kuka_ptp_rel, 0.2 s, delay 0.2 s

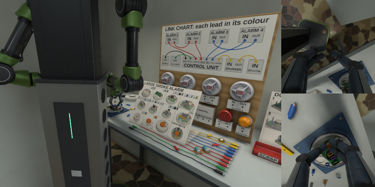R joints -37 -7 99 -35 -101 -78, 370 -66 52, -2 7 -100, -36 93 8, 3, tips 0 -11 145, 12 10 147, -12 9 147. L joints -49 -38 126 -35 -70 -116, 232 135 86, -4 3 -100, 99 15 -3, 17, tips 0 17 146, 12 -17 146, -12 -17 147. Torso joints 738. Base. Camera -735 -308 474, 96 4 -27, 5 -100 1

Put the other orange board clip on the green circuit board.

R: PTP_REL {A1 0.15, A2 0.49, A3 -0.69, A4 0.28, A5 -0.18, A6 -0.17}
R: GRIP(0.0)
L: PTP_REL {A1 0.11, A2 0.01, A3 -0.01, A4 0.04, A5 0.06, A6 -0.09}
L: GRIP(16.6)
